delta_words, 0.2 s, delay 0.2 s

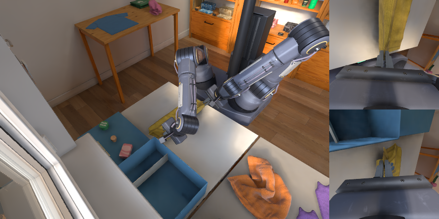R -36 758 557, -39 82 42, -57 -57 59, 4. L 180 757 760, -40 82 41, -57 -57 60, 4. Base. Camera 814, -4 72 69, 100 6 0

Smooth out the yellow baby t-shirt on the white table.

R right 7 down 19 near 7 close 2 L right 7 down 19 near 7 tipaway 0 close 2 B500500500
